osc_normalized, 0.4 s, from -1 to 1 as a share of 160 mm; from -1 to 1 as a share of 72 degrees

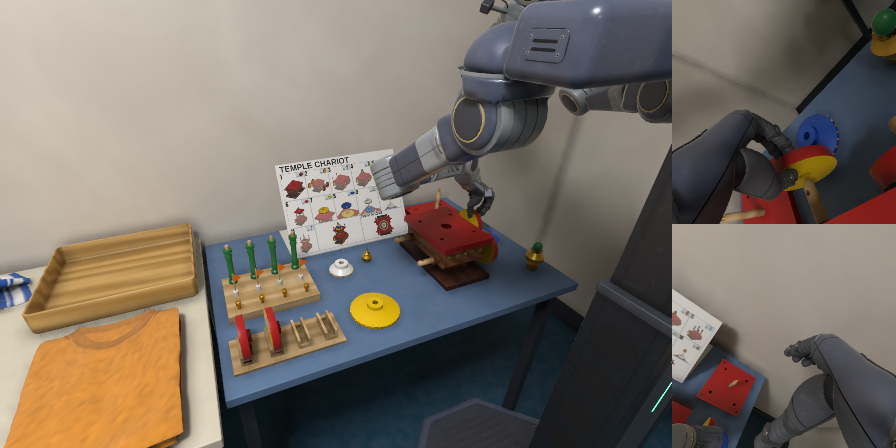R 544 -144 476, 0 0 -100, 100 0 0, 96, tips 15 -12 123, 21 106 124, 4 106 125, -13 107 122, -28 104 102. L 473 -156 69, 26 0 -97, -1 100 -1, 10, tips 15 -34 124, 24 -59 125, 6 -59 125, -10 -43 56, -22 -42 51. Base. Camera -338 618 625, 82 -30 -49, -35 -94 -2

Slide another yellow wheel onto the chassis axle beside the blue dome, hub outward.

[0.000, 0.000, 0.000, 0.000, 0.000, 0.000, -1.00, 0.000, 0.000, 0.000, 0.000, 0.000, 0.000, 0.000, 0.000, 0.000, 0.000, 0.000, 0.000, 0.000, 0.000, 0.000, -0.002, 0.085, -0.005, -0.018, 0.000, -0.007, 1.00, 0.000, 0.000, 0.000, 0.000, 0.000, 0.000, 0.000, 0.000, 0.000, 0.000, 0.000, 0.000, 0.000, 0.000, 0.000, 0.000, 0.000, 0.000]
